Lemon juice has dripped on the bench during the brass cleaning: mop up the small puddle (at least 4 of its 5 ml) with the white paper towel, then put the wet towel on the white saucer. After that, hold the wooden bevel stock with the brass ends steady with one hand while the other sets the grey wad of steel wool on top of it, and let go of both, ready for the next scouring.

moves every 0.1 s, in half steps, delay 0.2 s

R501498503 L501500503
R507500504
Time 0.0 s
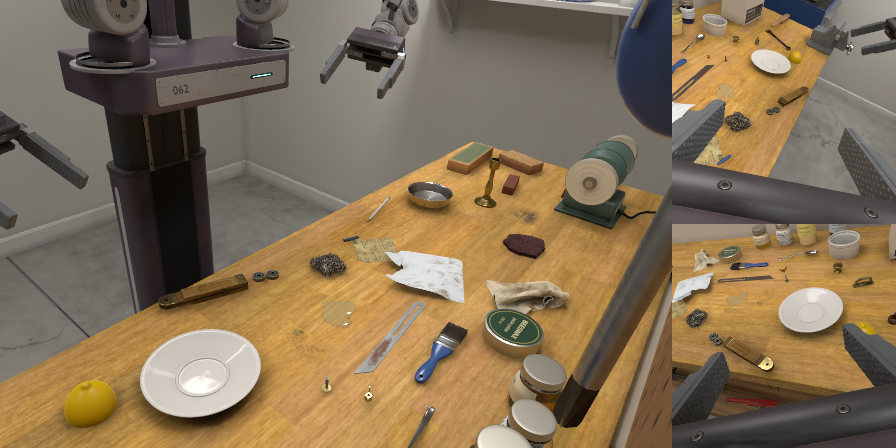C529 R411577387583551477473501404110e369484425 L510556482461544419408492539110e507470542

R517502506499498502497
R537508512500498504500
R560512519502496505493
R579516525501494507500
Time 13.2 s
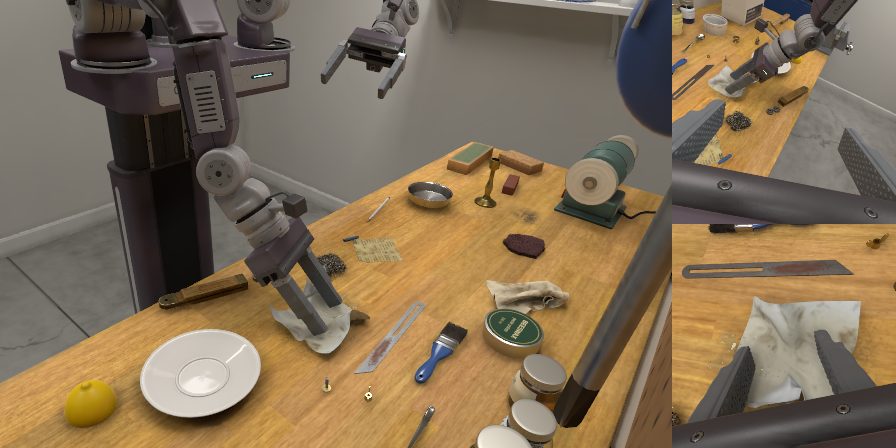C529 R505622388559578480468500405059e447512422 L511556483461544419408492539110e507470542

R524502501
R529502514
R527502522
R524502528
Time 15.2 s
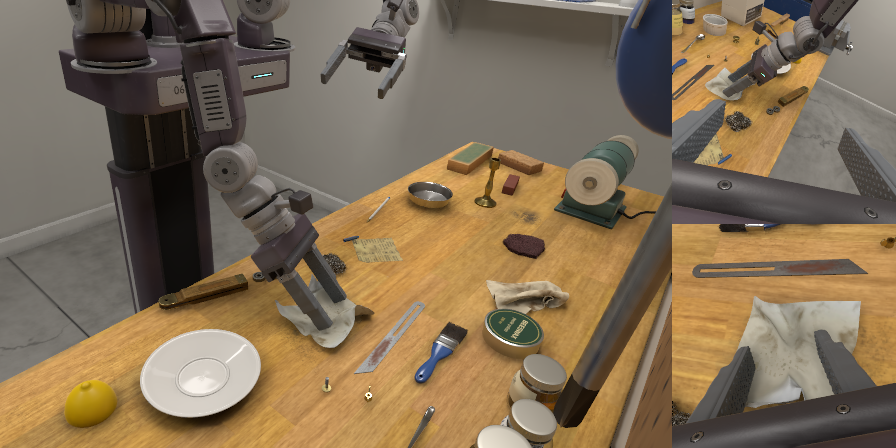C529 R506622391559578480468500405059e448511424 L511556483461544419408492539110e507470542

R494502477
R497502483
hold
hold
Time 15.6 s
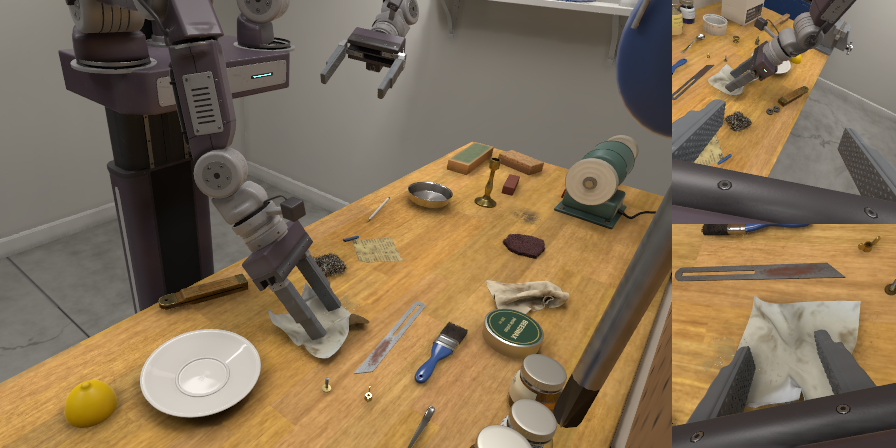C529 R505622387559578480468500405059e446512422 L511556483461544419408492539110e507470542

hold
R503502499
R510502498
R517500502
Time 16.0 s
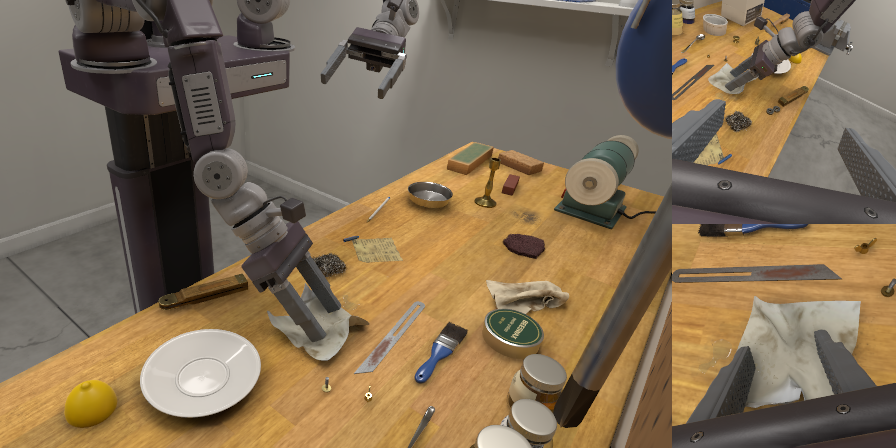C529 R505622386559579480468500405059e446512421 L511556483461544419408492539110e507470542

R524500510
R529502519
R526502524
R522500527
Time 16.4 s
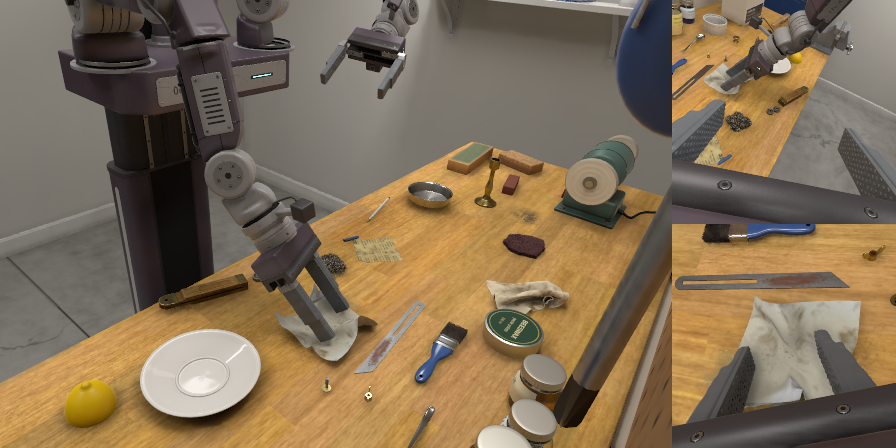C529 R510623387559579480468500405059e449513424 L511556482461544419408492539110e507470542

R521500529
R521502529
R519502530
R512502533
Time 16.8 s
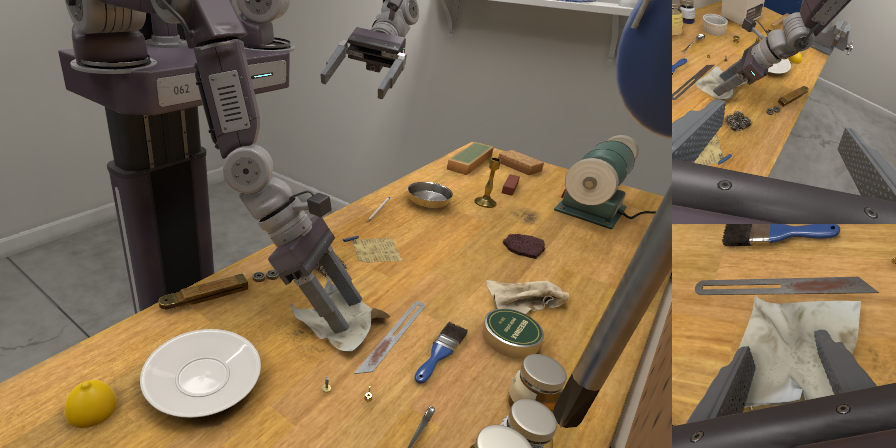C529 R514622392559579480468500405059e451513426 L511556483461544419408492539110e507470542

R507502535
R498502526
R482500509
R471502495
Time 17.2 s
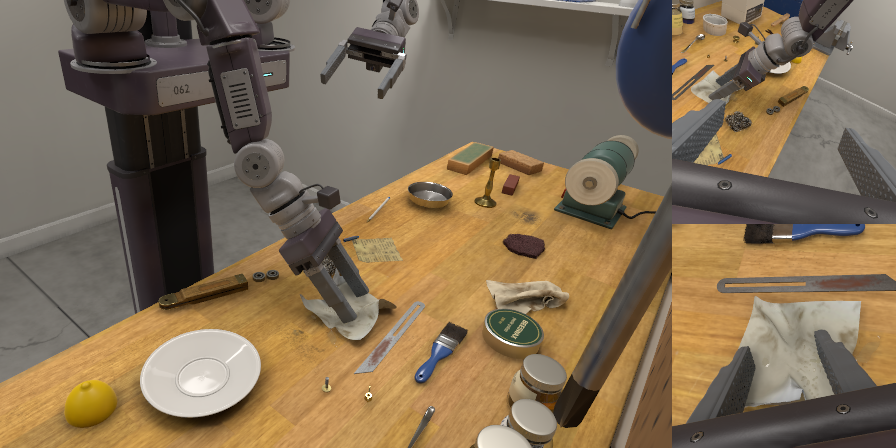C529 R516622398559578480468500405059e455512430 L511556483461544419408492539110e507470542

R468502484
R470502480
R469502477
R471502478
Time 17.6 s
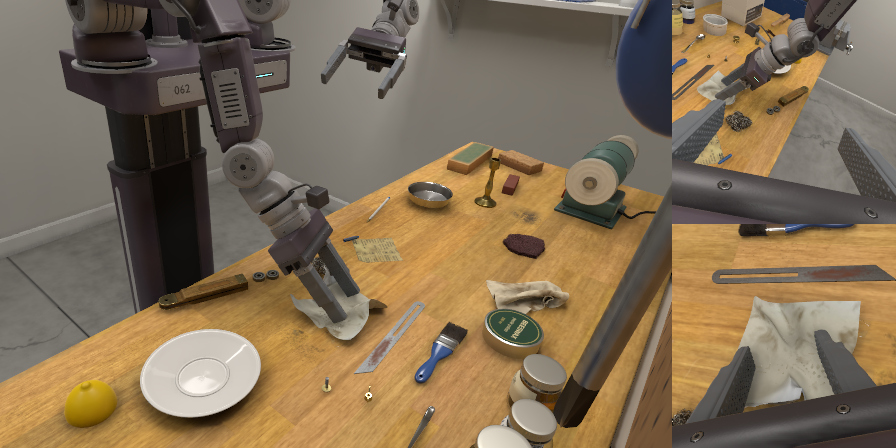C529 R512622396559578480468500405059e453511428 L511556483461544419408492539110e507470542

R471502477
R475502474
R480502469
R490502470
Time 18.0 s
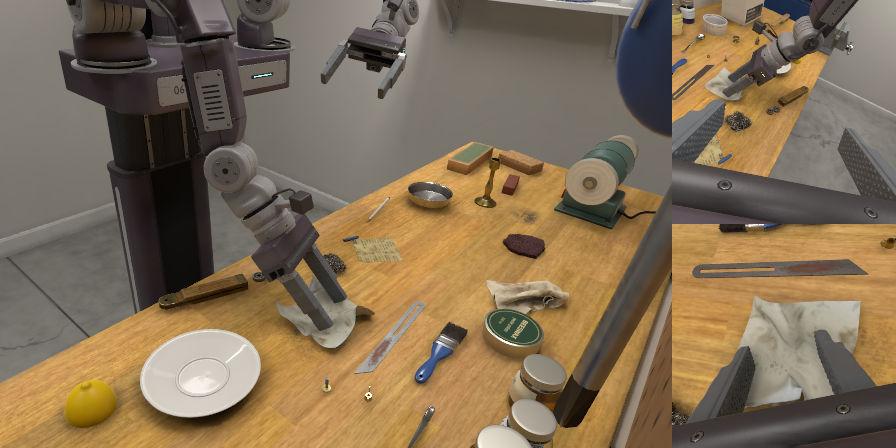C529 R507622392559578480468500405059e449511424 L511556483461544419408492539110e507470542

R504502475
R515502488
R523502503
R529500514
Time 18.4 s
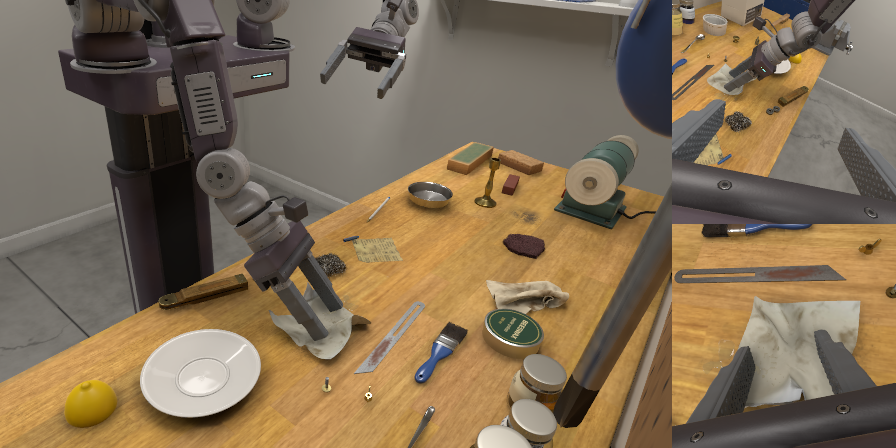C529 R506623386559579480468500405059e447512422 L510556483461544419408492539110e507470542

R527502522
R525502526
R521500529
R519500530
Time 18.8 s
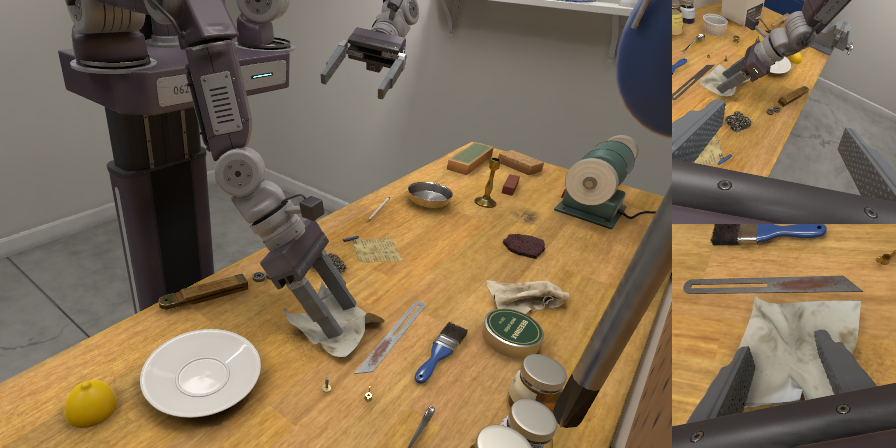C529 R512622390559579480468500405059e450513425 L511556483461544419408492539110e507470542

R518502531
R513502531
R508500533
R498500526
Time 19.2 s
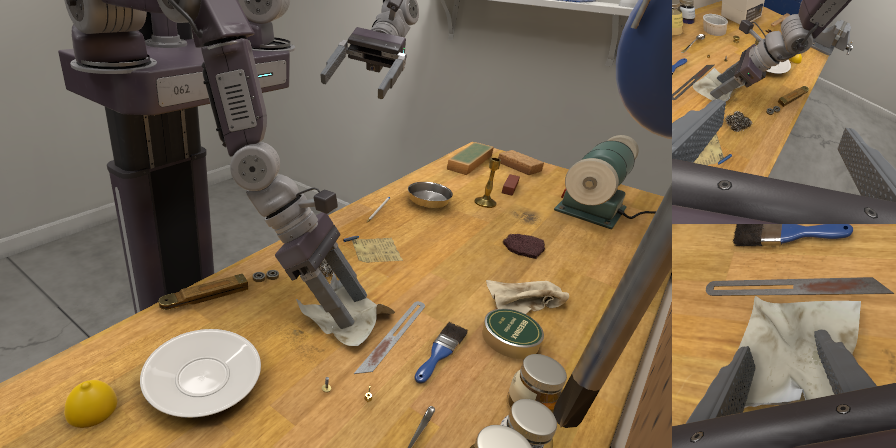C529 R516622395559579480468500405059e453513428 L511556483461544419408492539110e507470542

R484502510
R471502495
R468502484
R468502479
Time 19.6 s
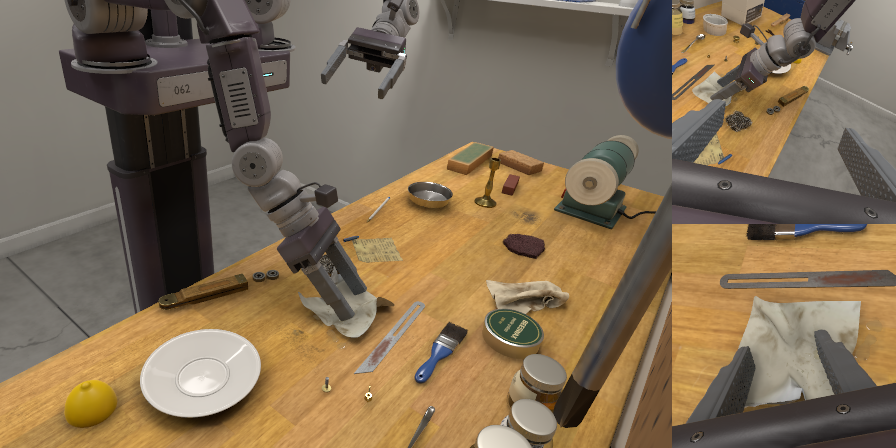C529 R514622398559578480468500405059e454511429 L511556483461544419408492539110e507470542

R469502477
R471502478
R472502475
R475502474
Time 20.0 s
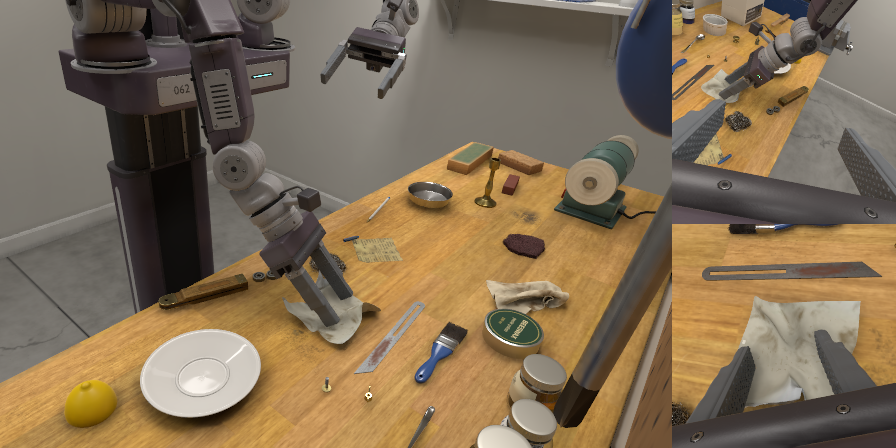C529 R508622394559578480468500405059e450511425 L511556483461544419408492539110e507470542

R480502469
R486502470
R494502477
R497502483
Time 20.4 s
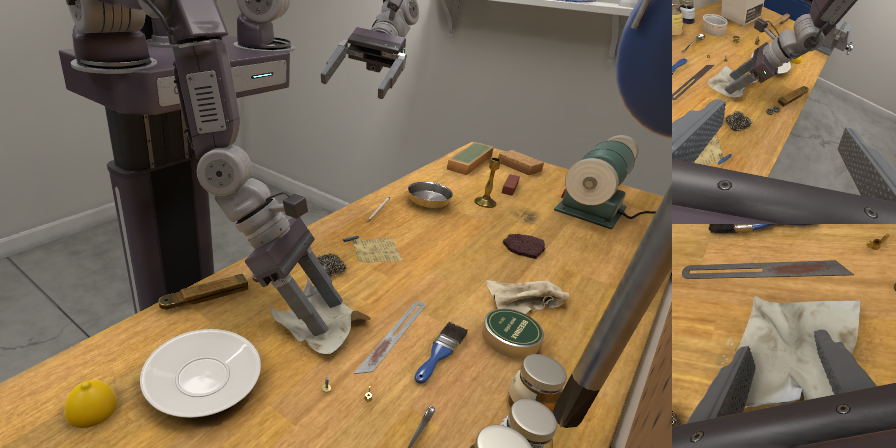C529 R505622389559578480468500405059e447511423 L511556483461544419408492539110e507470542

hold
hold
hold
R501502498
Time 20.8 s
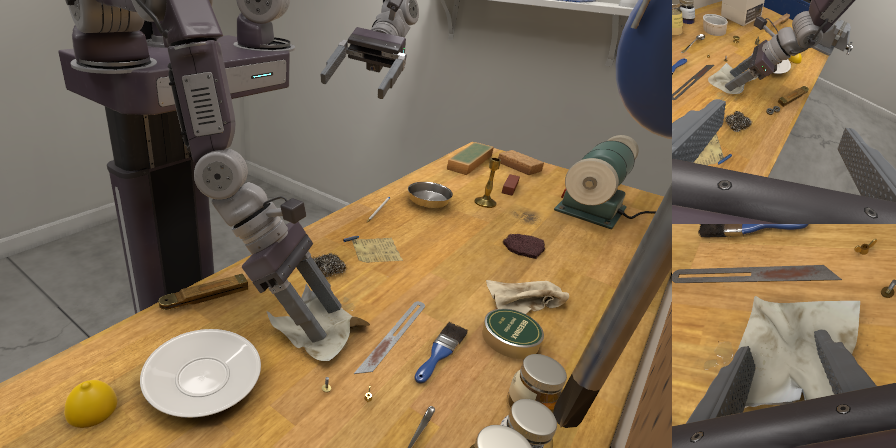C529 R505622386559579480468500405059e446512421 L511556483461544419408492539110e507470542

R509500500
R516500504
R524500510
R527500518
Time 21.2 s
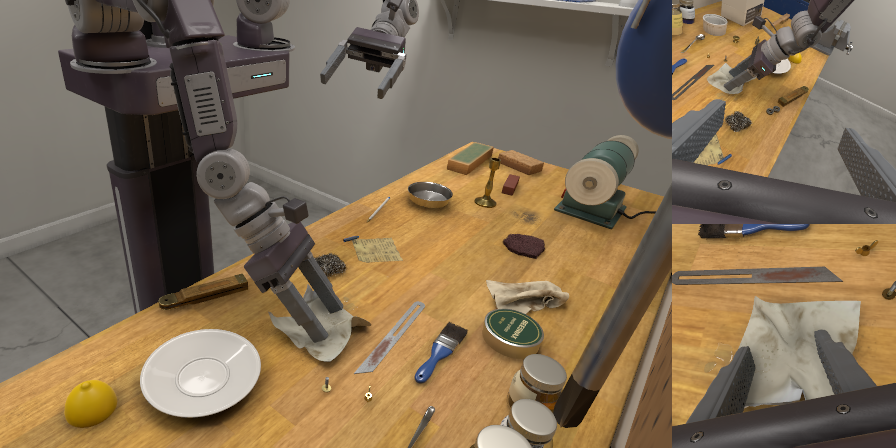C529 R507622386559579480468500405059e447513422 L510556483461544419408492539110e507470542

R526500524
R523500525
R522500527
R519500530
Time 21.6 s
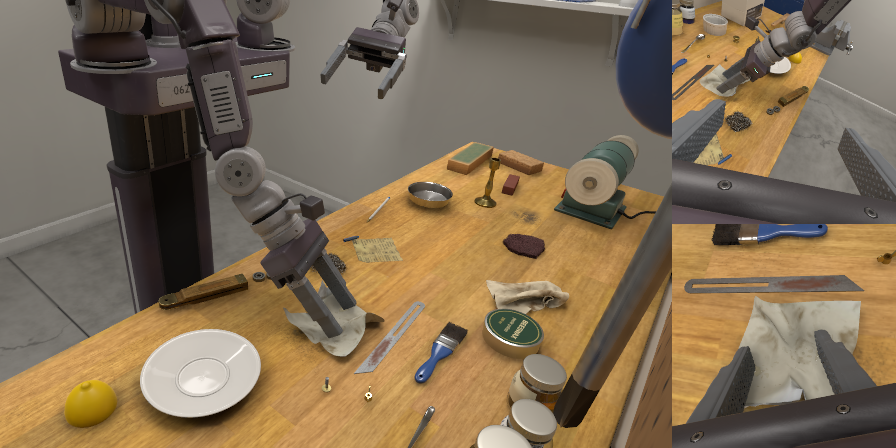C529 R512622390558579480468500405059e450513425 L511556483461544419408492539110e507470542

R516502530
R513502531
R508502533
R496502525
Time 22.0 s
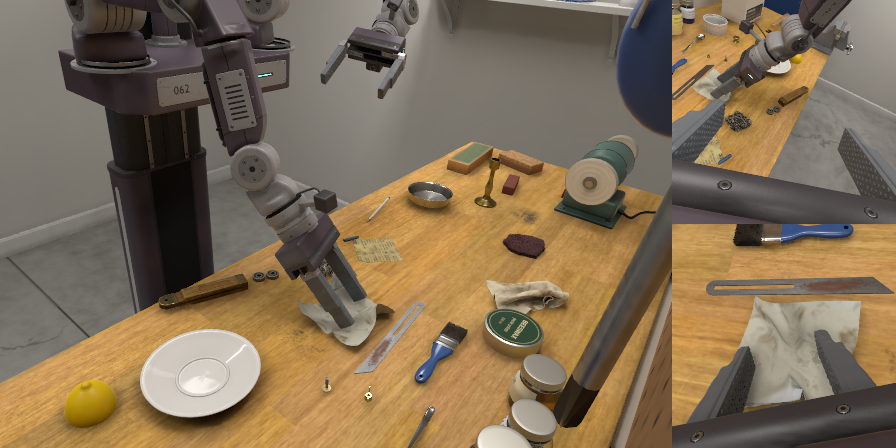C529 R516622396559579480468500405059e454513429 L510556483461544419408492539110e507470542

R482500509
R472502493
R469502482
R468502479
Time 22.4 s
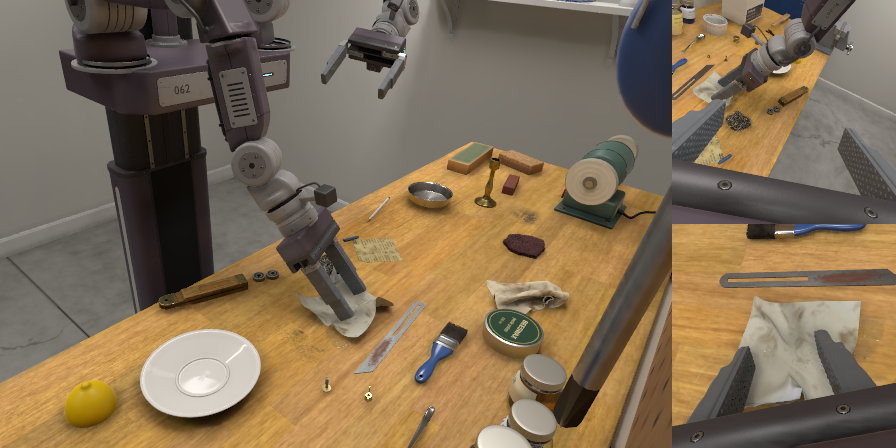C529 R515622398559578480468500405059e454511430 L511556483461544419408492539110e507470542

R469502477
R469502477
R471502477
R475502474
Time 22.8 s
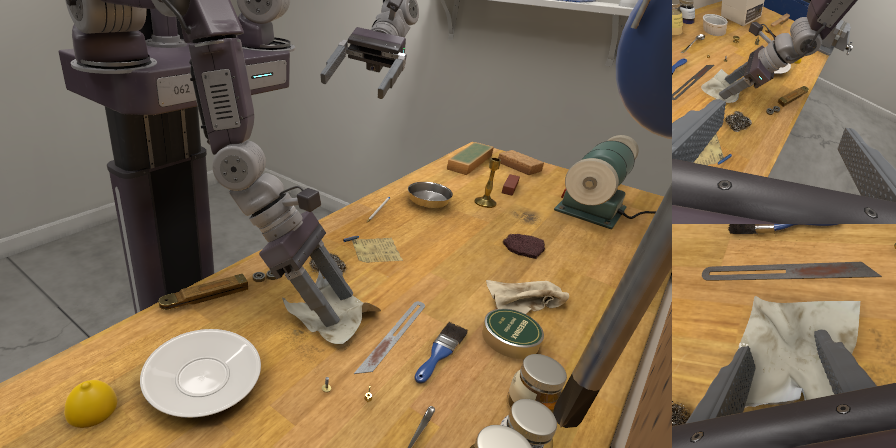C529 R508622393559578480468500405059e450511425 L511556483461544419408492539110e507470542

R480502469
R490502470
R505502476
R516502486
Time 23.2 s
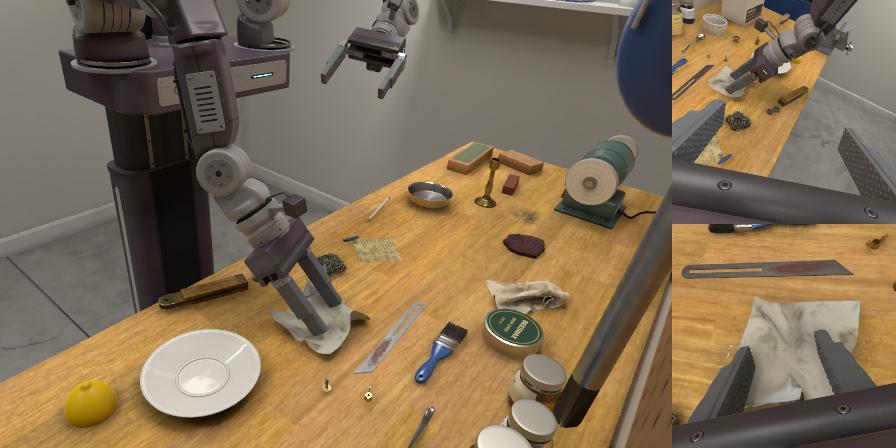C529 R505622389559578480468500405059e447511423 L511556483461544419408492539110e507470542

R524500501
R527500514
R527500522
R522500527
